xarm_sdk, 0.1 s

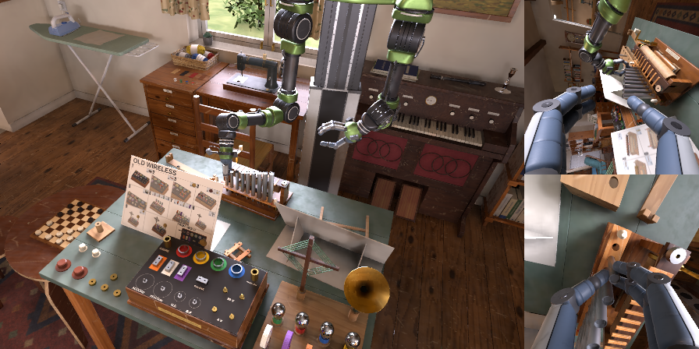R 377 -430 150, -7 -3 -100, -99 -15 7, 2, tips 0 -11 145, 12 10 146, -12 8 146. L 316 -42 357, 12 -96 -27, -9 26 -96, 44, tips 0 31 145, 12 -31 147, -12 -30 147. Base. Camera 1523 -110 1133, -76 -11 -64, -17 99 3
right.set_servo_cartesian([376.6, -430.2, 149.9, 175.9, -1.3, -81.5])
right.set_gripper_position(17)
right.move_thumb(0.0, -10.6, 144.9)
right.move_index(11.5, 10.4, 146.3)
right.move_middle(-11.5, 7.6, 146.2)
left.set_servo_cartesian([316.2, -41.8, 356.9, -105.5, -3.0, -172.1])
left.set_gripper_position(298)
left.move_thumb(0.0, 31.0, 145.3)
left.move_index(11.5, -30.6, 146.8)
left.move_middle(-11.5, -30.1, 146.8)
base.move(0.0, 0.0, 0.0)

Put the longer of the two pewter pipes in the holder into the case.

right.set_servo_cartesian([376.6, -430.3, 149.9, 175.9, -1.3, -81.5])
right.set_gripper_position(18)
right.move_thumb(0.0, -11.6, 144.9)
right.move_index(11.5, 11.4, 146.3)
right.move_middle(-11.5, 8.6, 146.2)
left.set_servo_cartesian([316.2, -41.9, 356.8, -105.6, -3.0, -172.1])
left.move_thumb(0.0, 30.6, 145.3)
left.move_index(11.5, -30.1, 146.1)
left.move_middle(-11.5, -30.3, 147.0)
base.move(0.0, 0.1, 0.0)
